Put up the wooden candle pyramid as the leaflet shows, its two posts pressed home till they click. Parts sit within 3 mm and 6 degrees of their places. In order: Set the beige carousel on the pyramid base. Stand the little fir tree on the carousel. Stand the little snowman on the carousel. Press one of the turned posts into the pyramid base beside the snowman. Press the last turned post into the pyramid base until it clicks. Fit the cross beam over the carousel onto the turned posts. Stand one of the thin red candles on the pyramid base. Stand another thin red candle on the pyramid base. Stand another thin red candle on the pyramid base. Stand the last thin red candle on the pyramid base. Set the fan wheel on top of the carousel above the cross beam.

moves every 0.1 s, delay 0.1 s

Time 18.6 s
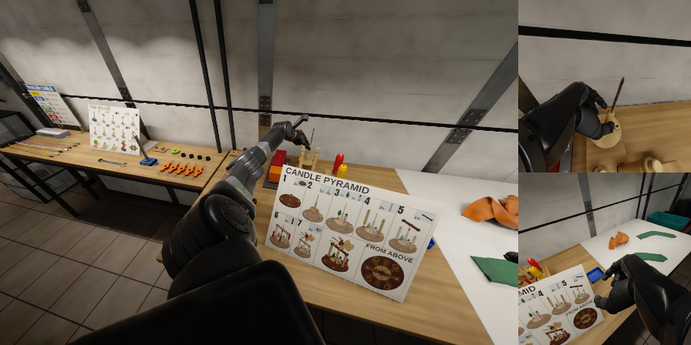C539 R603569283476577559593500537022t515521624i515572626m506544575r490540566l479539559e604578181 L562619448567574493490500401016t515474625i515431626m506456574r490460566l478461560e488587358 E568539

Lt500495500i500506500
L499498498i500506500
Lt500495500i501506500
Lt500495500i501506500
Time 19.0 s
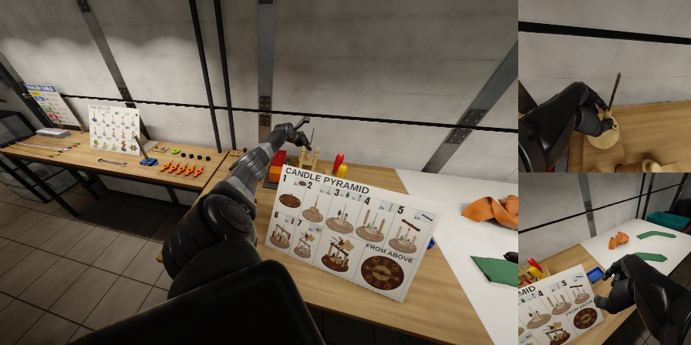C539 R603569283476577559593500537022t515521624i515572626m506544575r490540566l479539559e604578181 L563621448567574493490500401006t515469625i515438626m506456574r490460566l478461560e489587358 E568539

Lt500496499i501505499
Lt501487495i502514494m500500498r500500498l500500498
L500497498t502478491i504522490m500500497r500500497l501500497
L500491498t503474490i505524489m500500497
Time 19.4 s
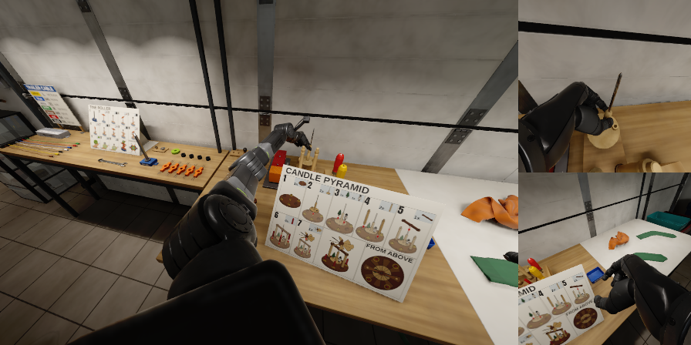C539 R603569283476577560593500537022t515521624i515572626m506544575r490540566l479539559e604578181 L563621448567574493490500401003t515467625i516441626m506456574r490460566l478461559e489587358 E568539

L499483498t503475490i503524489m500500497r500500497l501499497
L498476499m500500497r500500497
L499474498m500500497l500500498
L500476498m500500497r500500497l500500498
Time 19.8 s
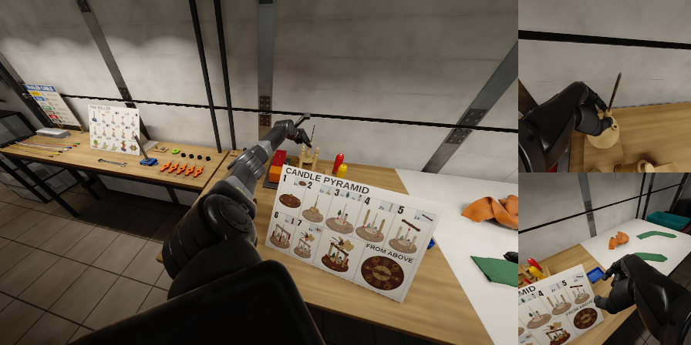C539 R603569283476577559593500537022t515521624i515572626m506544575r490540566l479539559e604578181 L563616448567574493490500401002t515466624i516442625m507456570r490460562l479460555e488585358 E568539

L499480498
L499488498m500500497r500499497l500499498
hold
Lm500500497l500499498
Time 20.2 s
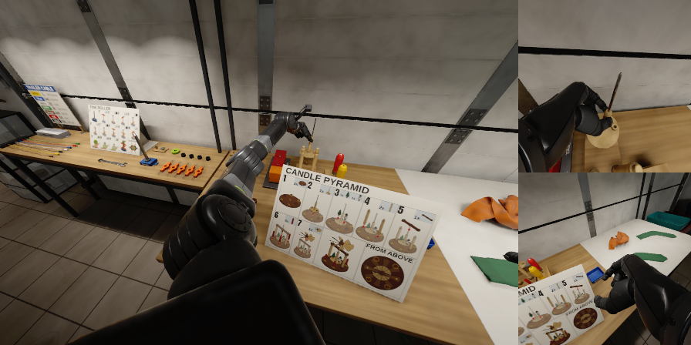C539 R603569283476577560593500537022t515521624i515572626m506544575r490540566l479539559e604578181 L563608448567574493490500401002t515466624i516442625m507456567r491460559l479460553e487583359 E568539

Lt504476490r499499499
hold
Lm500499498r499499499l500499499
hold
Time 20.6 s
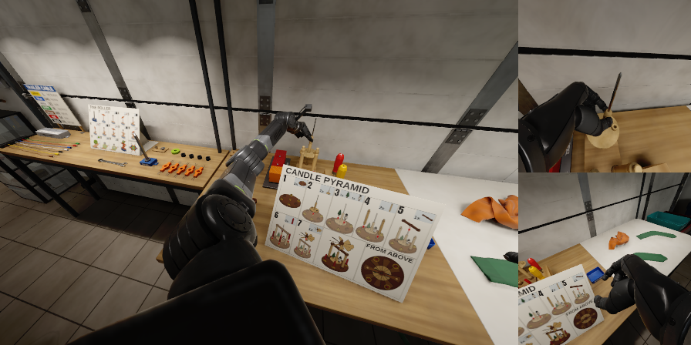C539 R603569283476577559593500537022t515521624i515572626m506544575r490540566l479539559e604578181 L563608447567574493490500401002t515466624i516441625m507456564r490458557l478459551e487583359 E568539

L496496498
L489492497r500499499
L479487496
L468482494
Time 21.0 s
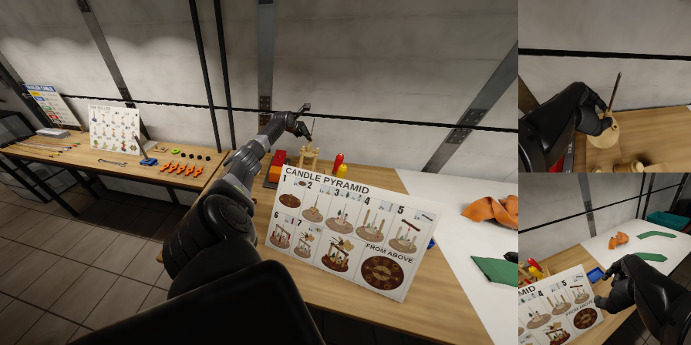C539 R603569283476577559593500537022t515521624i515572626m506544575r490540566l479539559e604578181 L560607447567574493490500401003t515466624i516441625m507455562r490458556l478458551e485583359 E568539

L460478493e454487500
L455475492e452485498
L456475490e459492494
L459478487500501499500e469506491
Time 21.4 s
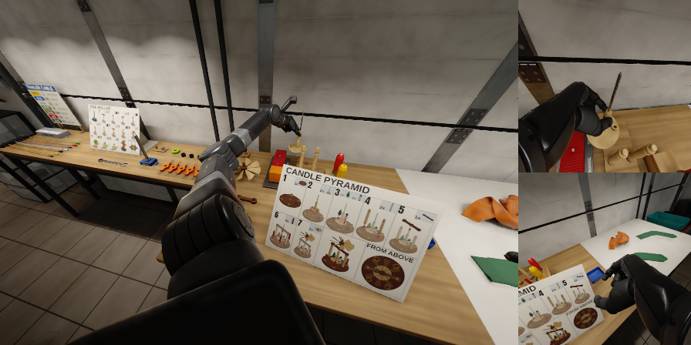C539 R603569283476577559593500537022t515521624i515572626m506544575r490540566l479539559e604578181 L544598445567574494490500400002t515466624i516442625m507455562r490457556l478458551e468579359 E568539

L461481485t505476490e475515488
L460486481e477521485
L457488476
L456492470
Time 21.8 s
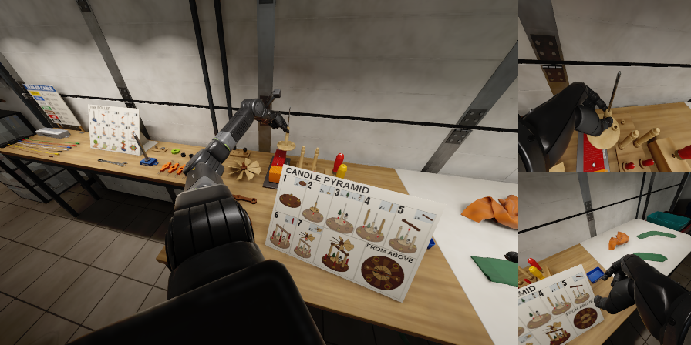C539 R603569283476577560593500537022t515521624i515572626m506544575r490540566l479539559e604578181 L528591438568573493489501401003t516466624i516442625m507455562r490457556l478458551e456584355 E568539

L456496464
L460500459
L463504456
L465507455
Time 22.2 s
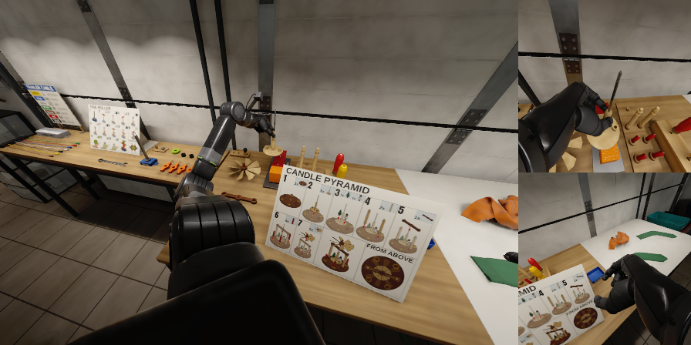C539 R603569283476577560593500537022t515521624i515572626m506544575r490540566l479539559e604578181 L512590423568573494490501401003t516466624i516442625m507455562r490457556l478458551e448597344 E568539

L467509454
L468509453e479523462
L469509453e477518460
L470509452e481518459
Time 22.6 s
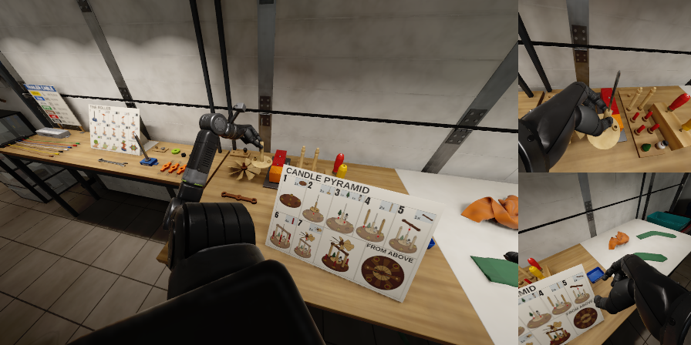C539 R603569283476577559593500537022t515521624i515572626m506544575r490540566l479539559e604578181 L498593405568573494490501401003t516466624i516442625m507455562r490457556l478458551e441609330 E568539

L472510452
L473511452
L473511452
L473510452
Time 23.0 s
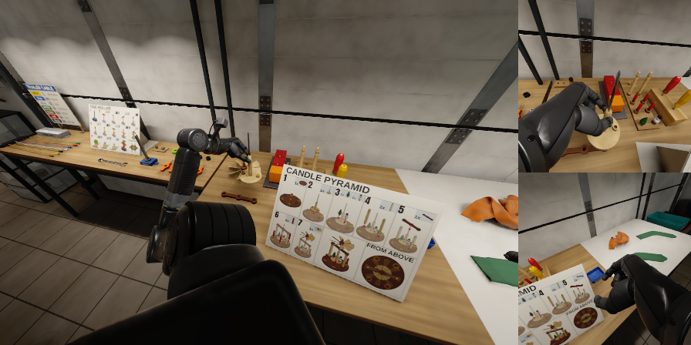C539 R603569283476577560593500537022t515521624i515572626m506544575r490540566l479539559e604578182 L486597385568573494490501401003t516466624i516442625m507455562r490457556l478458551e435616312 E568539

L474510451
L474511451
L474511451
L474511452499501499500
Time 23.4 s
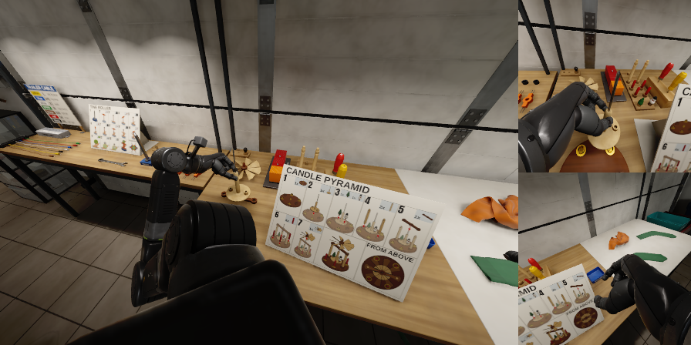C539 R603569284476577560593500537022t515521624i515572626m506544575r490540566l479539559e604578182 L475601365568573494490501401003t516466624i516442625m507455562r490457556l478458551e433622292 E568539

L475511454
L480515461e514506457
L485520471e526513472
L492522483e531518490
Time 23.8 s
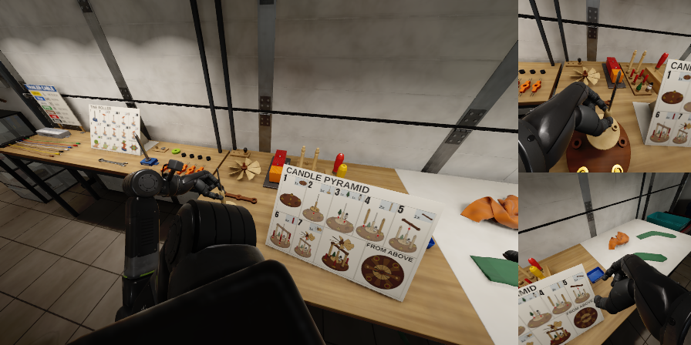C539 R603569284476577560593500537022t515521624i515572626m506544575r490540566l479539559e605578183 L466607348568573493489501401003t516466624i516442625m507455562r490457556l478458551e436624272 E568539

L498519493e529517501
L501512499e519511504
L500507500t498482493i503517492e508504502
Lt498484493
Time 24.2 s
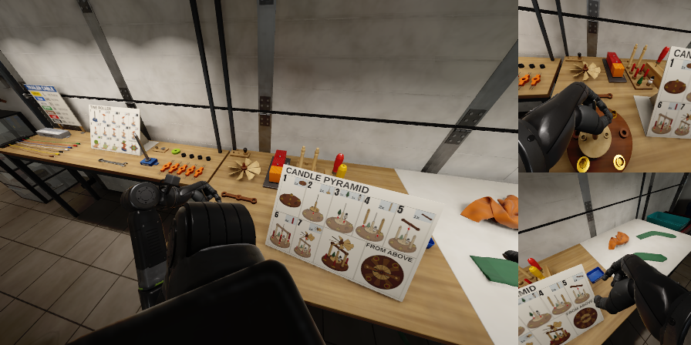C539 R603569284476577560593500537022t515521624i515572626m506544575r490540566l479539559e604578182 L464614346569572493489501401000t520458622i517449623m507455562r490457556l478458551e447630270 E568539

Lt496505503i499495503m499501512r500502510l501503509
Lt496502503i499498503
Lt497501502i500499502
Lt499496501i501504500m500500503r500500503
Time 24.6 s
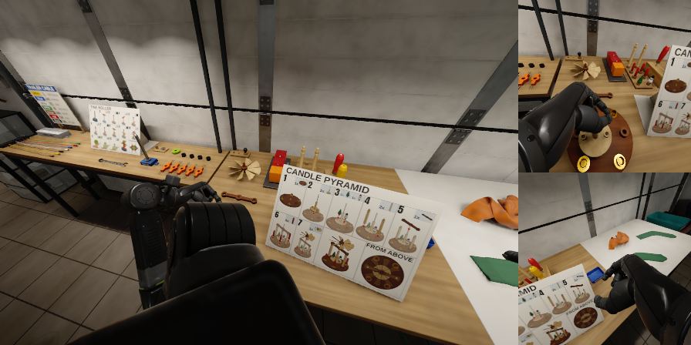C539 R603569284476577560593500537022t515521624i515572626m506544575r490540566l479539559e604578182 L464614346569572493489500401000t516461624i516446626m506456573r490460565l479461559e448630270 E568539

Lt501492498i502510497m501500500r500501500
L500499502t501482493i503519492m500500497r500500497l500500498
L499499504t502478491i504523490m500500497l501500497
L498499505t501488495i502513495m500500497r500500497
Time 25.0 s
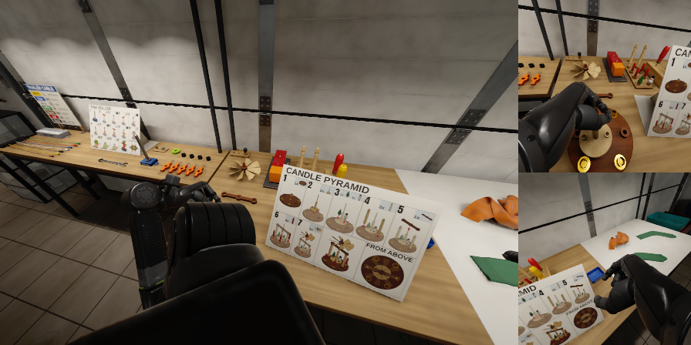C539 R603569284476577560593500537022t515521624i515572626m506544575r490540566l479539559e604578182 L464614346569572492489500401000t515458624i518449626m506456572r490460564l479461558e447630271 E568539

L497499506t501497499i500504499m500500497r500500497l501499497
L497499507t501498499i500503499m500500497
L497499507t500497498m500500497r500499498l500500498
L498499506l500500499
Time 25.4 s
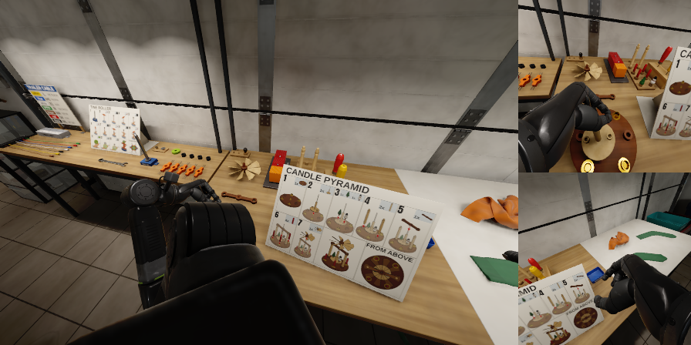C539 R603569284476577560593500537022t515521624i515572626m506544575r490540566l479539559e604578182 L462614349569572492489500401000t515460625i517449626m506456569r490460561l479460555e446630273 E568539

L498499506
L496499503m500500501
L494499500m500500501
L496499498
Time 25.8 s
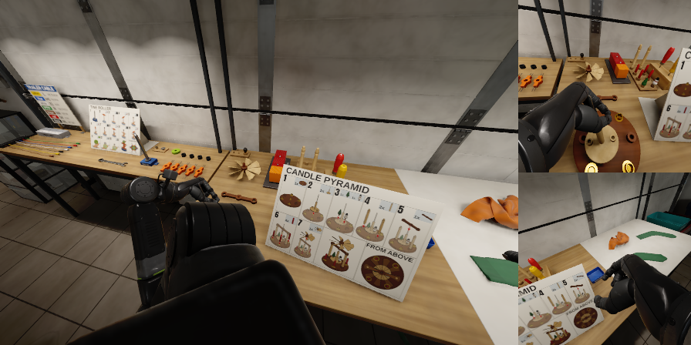C539 R603569284476577560593500537022t515521624i515572626m506544575r490540566l479539559e604578182 L460614351569572492489500401000t514461624i517450625m506456568r490459560l479460554e444629275 E568539

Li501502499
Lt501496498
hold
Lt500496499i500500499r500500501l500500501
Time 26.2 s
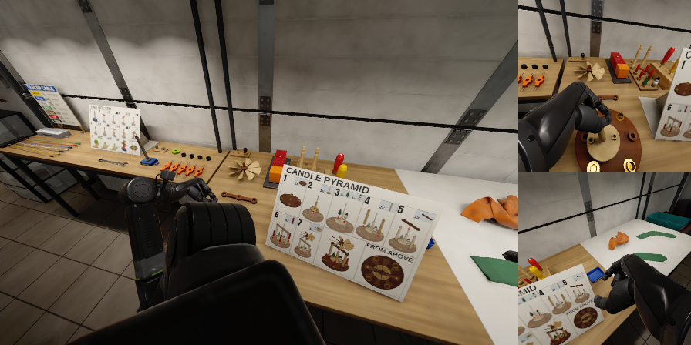C539 R603569284476577560593500537022t515521624i515572626m506544575r490540566l479539559e604578182 L459614350569572493489500401000t515462624i518451625m506456568r490459560l479460554e444629274 E568539

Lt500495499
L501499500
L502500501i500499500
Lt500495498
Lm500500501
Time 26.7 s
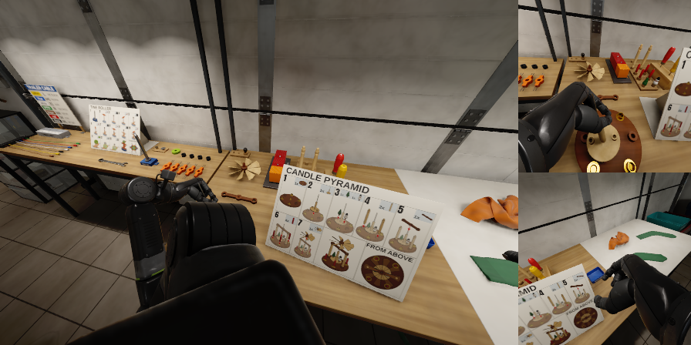C539 R603569284476577560593500537022t515521624i515572626m506544575r490540566l479539559e604578182 L459614351569572492489500401000t514462624i518451625m506456568r490459561l478460555e444629275 E568539

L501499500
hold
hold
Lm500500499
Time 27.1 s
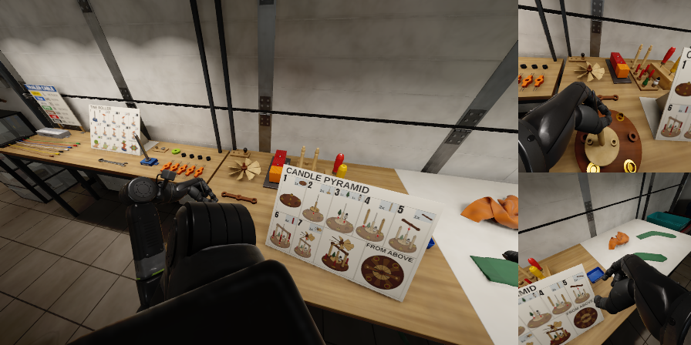C539 R603569284476577560593500537022t515521624i515572626m506544575r490540566l479539559e604578182 L459614351569572492489500401000t514462624i518451625m506456569r490459561l478460555e444629275 E568539

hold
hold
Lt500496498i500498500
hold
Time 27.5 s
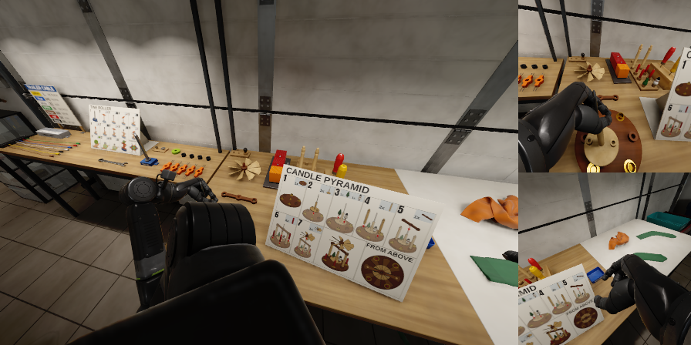C539 R603569284476577560593500537022t515521624i515572626m506544575r490540566l479539559e604578182 L459614351569572493489500401000t514462624i518451625m506456568r490459561l478460555e444629275 E568539

hold
hold
Lt500497499i500497500
Lt500505500i500489502m500500502r500500501l501500501
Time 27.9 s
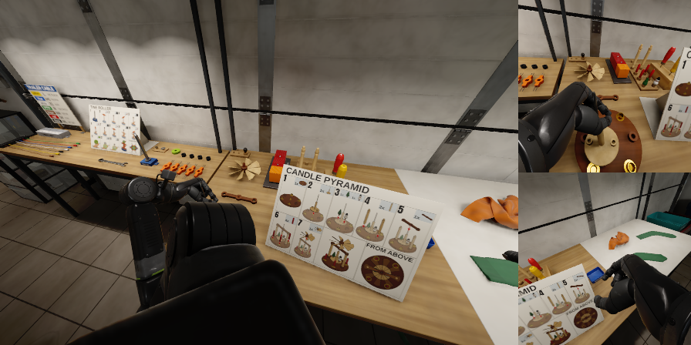C539 R603569284476577560593500537022t515521624i515572626m506544575r490540566l479539559e604578182 L459614351569572493489500401000t514462623i518451625m506456568r490459561l478460555e444629275 E568539

Lt500515501i499477503m500500505r500500502l500500502
Lt500520500i498472502m500500506
Lt500515500i497477500r500500502l500500502
Lt500506500i498488498r500500502l500500502
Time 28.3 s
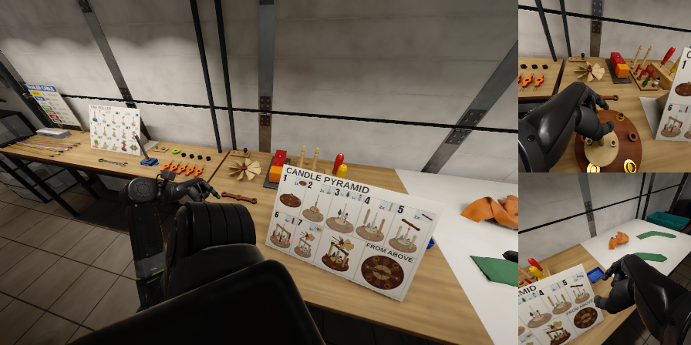C539 R603569284476577560593500537022t515521624i515572626m506544575r490540566l479539559e604578182 L459614351569572492489500401020t514478624i517429629m506456573r490459563l478460557e444629275 E568539

Li499499498r500500502
Lr500500502
Lt501495500i500509499r500501502l501501501
L499501499499502499500i500506499
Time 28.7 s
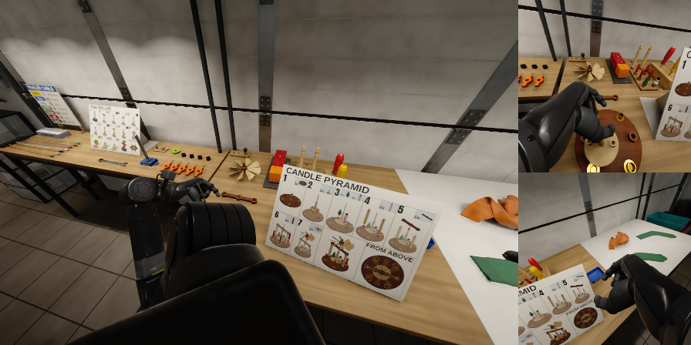C539 R603569284476577560593500537022t515521624i515572626m506544575r490540566l479539559e604578182 L459614351569572492489500401025t514481624i515425626m506456574r490459565l478460559e444629275 E568539

L498502498498503498500i500506499
L496503498497504497500t500498500i499505500
L496504498496505497500t500498500e489493498
L496504498496505497500t500497500i500504500e486491496
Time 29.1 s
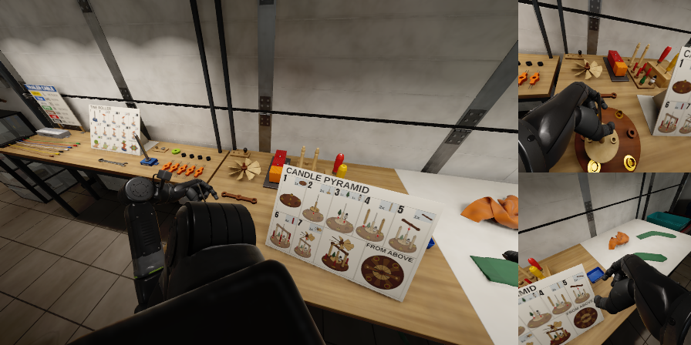C539 R603569284476577560593500537022t515521624i515572626m506544575r490540566l479539559e604578182 L458616350571570487484497401017t515477624i515433626m506456574r490460566l479461560e443628275 E568539

L496504497497505497500i501505500e487492496
L496504497497505497500t500497500i501505500
L496504497497505498500t499502500i500505500
L496504498496505498500t500502500i500505500e491494501
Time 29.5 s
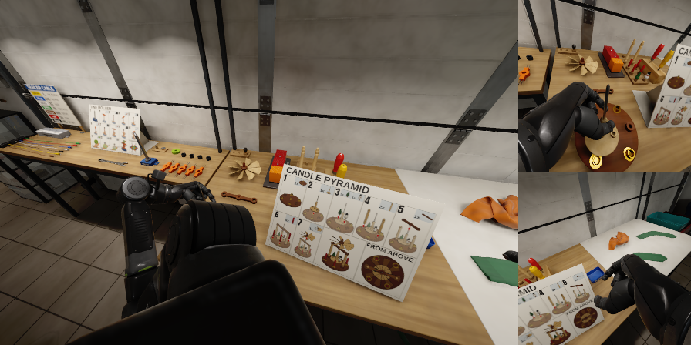C539 R603569284476577560593500537022t515521624i515572626m506544575r490540566l479539559e604578182 L456617349572566478477493403012t515474624i516438626m506456574r490460566l479461560e438625274 E568539

L496504498496505497500i501505500e489492499
L497503498497504497500i501505500e489491497
L498502498i501505500
L499501498499501500500i500505500
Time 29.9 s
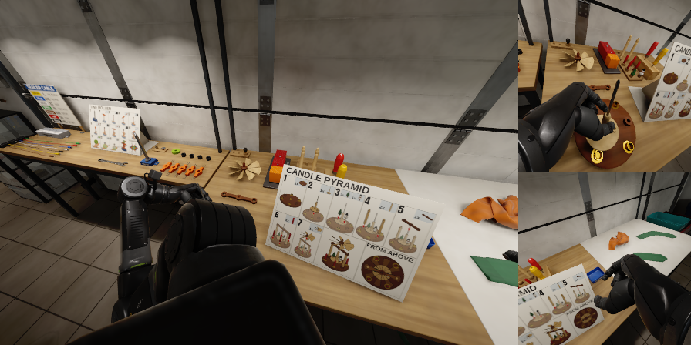C539 R603569284476577560593500537022t515521624i515572626m506544575r490540566l479539559e605578182 L454619348573562470470490405011t515476624i517444626m506456574r490460566l479461560e434622274 E568539

L501500499t500494499i500505498r500500499
Lt500499500i500502499
Lt500497500i501504499
Lt501488498i502514496m500500498r500499498l500500498
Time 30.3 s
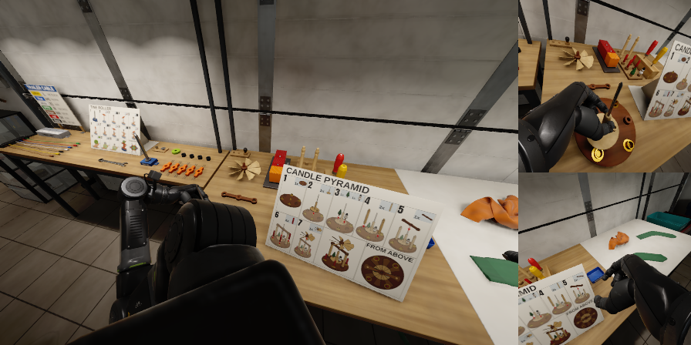C539 R603569284476577560593500537022t515521624i515572626m506544575r490540566l479539559e604578182 L453620348573561470470489405008t515475624i516447625m506456574r490460566l479461560e433622274 E568539

Lt502478494i504523490m500500497r500500497l500500497
Lt502475492i505525487m500500497r500500497l501500497
Lt503474491i505523488m500500497r500500497l501499497
Lt502478492i503516491m500500497r500500497
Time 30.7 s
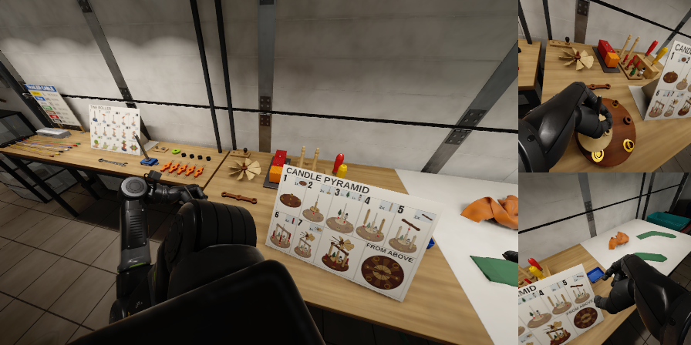C539 R603569284476577560593500537022t515521624i515572626m506544575r490540566l479539559e604578182 L453620348573561470470489405000t515467623i518458622m506456571r490460563l479461557e433622274 E568539

Lm500500497r500500497l500500498
Lt501501502i499492503m500500505r500500505l500501504
Lt501496502i498490503r499499504
Lt501502501i497483502r499499504l500499503
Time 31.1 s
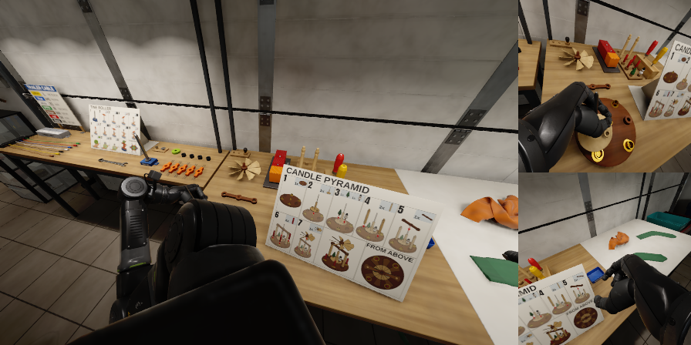C539 R603569284476577560593500537022t515521624i515572626m506544575r490540566l479539559e604578182 L453620348573561470470489405000t514466623i518454624m506457572r490460563l479461557e433622274 E568539

Lt501507500i498481501m500500501r500500502l500500501
Lt501514500i499481500l500500501
Lt500512500i499487500
hold
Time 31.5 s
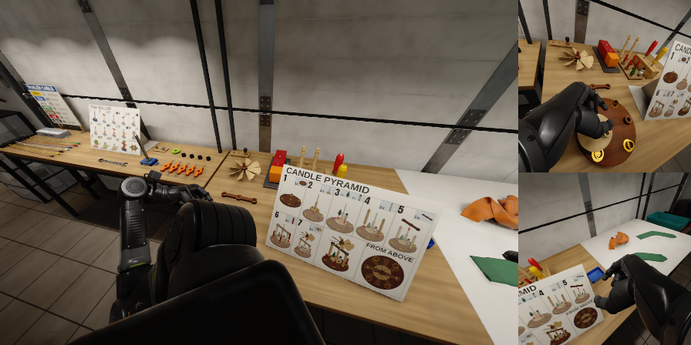C539 R603569284476577560593500537022t515521624i515572626m506544575r490540566l479539559e604578182 L453620348573561470470489405015t515474624i516432625m506456574r490460566l479461559e433622274 E568539

hold
Li500499500
hold
L500499499501501499500e497497498
L498500499503503498500e494495497
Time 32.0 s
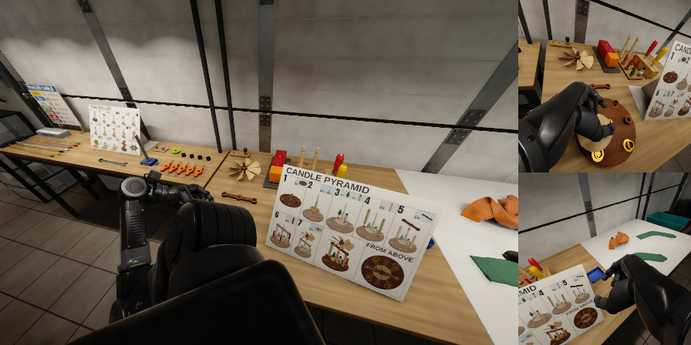C539 R603569284476577560593500537022t515521624i515572626m506544575r490540566l479539559e604578182 L453620348573561470470489405022t515479624i515428625m506456574r490460566l479461560e433622274 E568539

L495501498504504497500
L494501498505505496500e494495498
L493501499506506496500e495495500
L493501499506507495500
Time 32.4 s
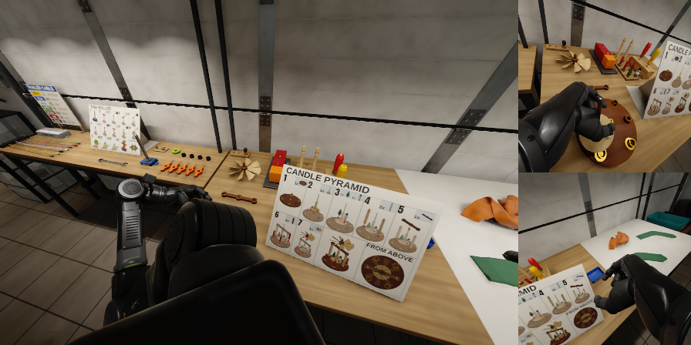C539 R603569284476577560593500537022t515521624i515572626m506544575r490540566l479539559e604578182 L451620347574560469464495407022t515479624i515428625m506456574r490460566l479461560e431620273 E568539

L493501498506507495500e496497503
L493501498506506495500e491493500
L493501498506506496500e492493500
L493501498506506496500
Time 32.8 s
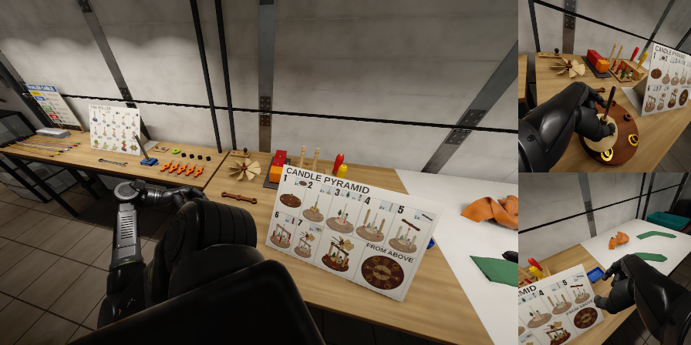C539 R603569284476577560593500537022t515521624i515572626m506544575r490540566l479539559e604578182 L448621346575557467456506411022t515479624i515428625m506456574r490460566l479461560e429618274 E568539

L493501498506506495500
L494501498506506495500e495497505
L495501498505505496500e493494503
L496501498503504498500e493493502
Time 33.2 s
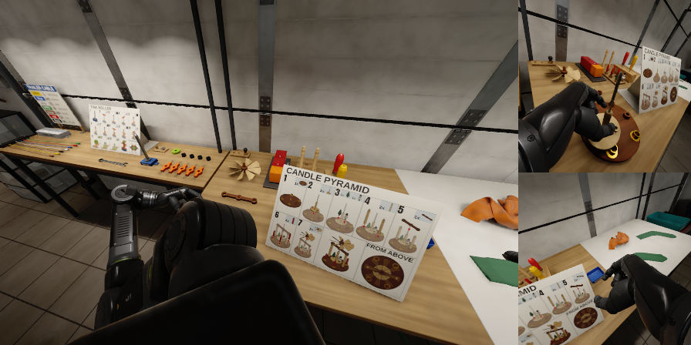C539 R603569284476577560593500537022t515521624i515572626m506544575r490540566l479539559e604578182 L445622346576555465449517416022t515479624i515428625m506456574r490460566l479461560e427617276 E568539

L498500499502503499500e495495502
hold
hold
hold
